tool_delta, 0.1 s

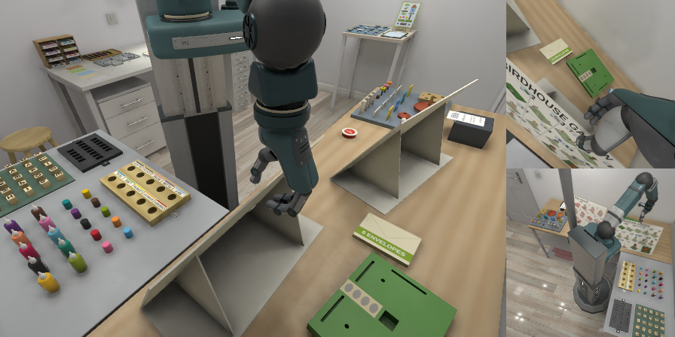R 15 288 313, -46 82 34, 63 57 -52, 31, tips 15 24 124, 24 70 125, 6 70 125. Base. Camera 1357, -1 62 79, 100 2 0

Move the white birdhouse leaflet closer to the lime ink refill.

R500499514500500500501t500499500i500500500m500500500 B500500500
